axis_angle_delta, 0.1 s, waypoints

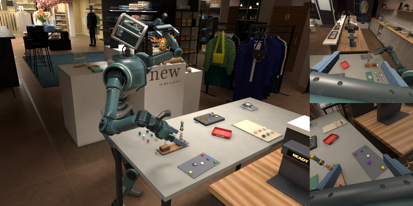R 496 -502 154, 75 40 -53, 48 -88 0, 110. L 291 90 565, 61 -74 -29, -79 -60 -13, 110. Base. Camera 628 -1444 697, -25 90 -37, 96 28 3

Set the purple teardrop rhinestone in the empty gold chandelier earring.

right position: 1.7 -1.4 -2.0; rotation: -0.36 0.19 -0.91 2.7
left position: 0.1 0.0 -0.1
base: 0.0 0.0 0.0
